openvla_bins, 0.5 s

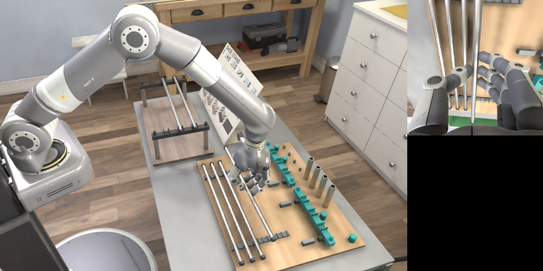R 144 164 1058, -4 77 63, 96 -14 24, 6, tips 0 -15 174, 30 14 178, 0 14 177, -30 15 177. Base. Camera 900, -1 -76 -64

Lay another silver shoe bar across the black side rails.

94 42 142 130 133 122 0 128 128 128 128 128 128 128 128 128 128 128 128 128 128 128
